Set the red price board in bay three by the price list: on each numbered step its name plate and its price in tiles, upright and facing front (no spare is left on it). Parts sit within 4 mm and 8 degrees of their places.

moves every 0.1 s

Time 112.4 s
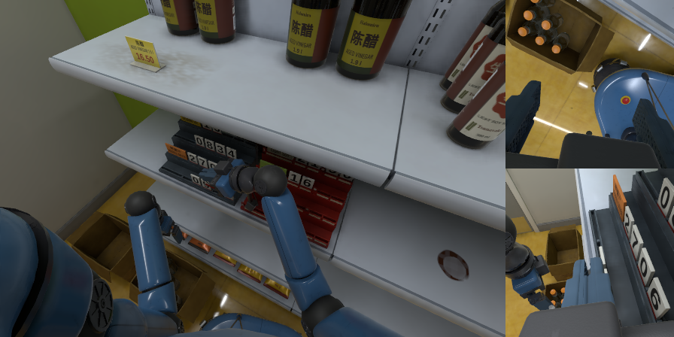C551 R468630348423546543547496588004e541648264 L425696329501600500599499485094e451656256 E513551

R549492483499499499500
R550493484
R550495486498500499500
R551495487
R552495489
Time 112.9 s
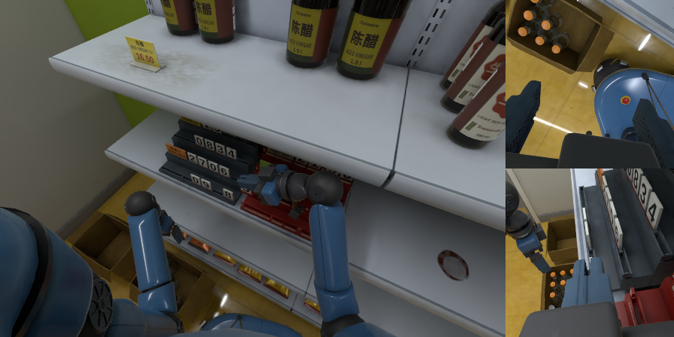C551 R496627340423548542547497588004e551652258 L425696329501600500599499485094e451656256 E513551

R552496491499499499500
R552496492498499499500
R553497494
R553497496499500499500
R552497497
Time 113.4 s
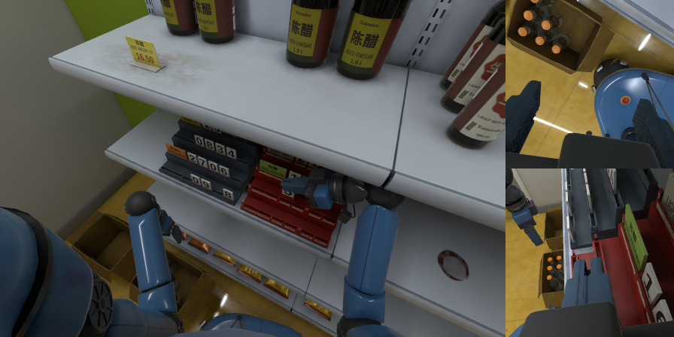C551 R525625337424550541546498589004e560652257 L425696329501600500599499485094e451656256 E513551

R549497499499500500500
R545497501
R540498504
R533499506500500501500
R524498507500500502500
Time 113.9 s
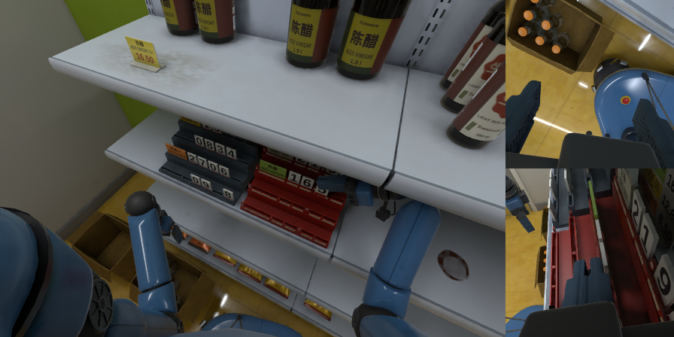C551 R546624338423549540546500589004e569650261 L425696329501600500599499485094e451656256 E513551

R514499508501500502500
R506500507501500502500
R502500503
hold
hold
hold
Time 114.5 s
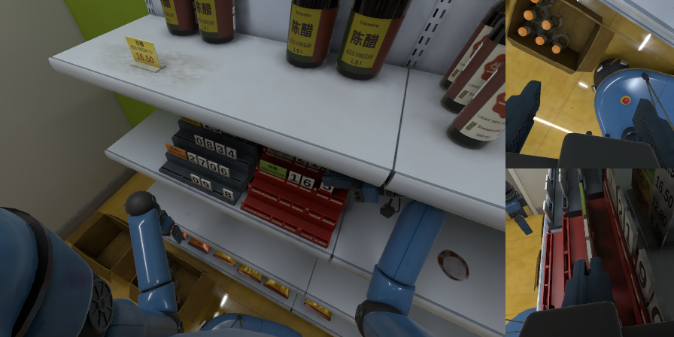C551 R549623341422547541546500589004e571649262 L425696329501600500599499485094e451656256 E513551

R500505500
R499509500
R499510500
R500509500
R500506500
